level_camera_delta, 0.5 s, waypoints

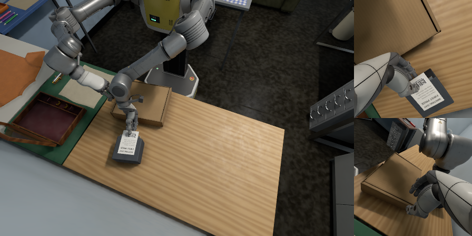R -339 670 446, 0 100 0, 95 0 -30, 36, tips 14 25 134, 25 77 135, 6 76 135, -11 77 131. L -214 732 274, -8 54 -84, -6 -84 -54, 20, tips 16 -34 134, 25 -69 135, 6 -71 135, -11 -70 131. Base. Camera 812, 1 90 43, 100 -1 0

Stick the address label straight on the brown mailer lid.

R500500500500500500501t500500500i500500500m500500500r500500500 L499501497491501501499t500502500i501499500m500502500r500500500 B500500500
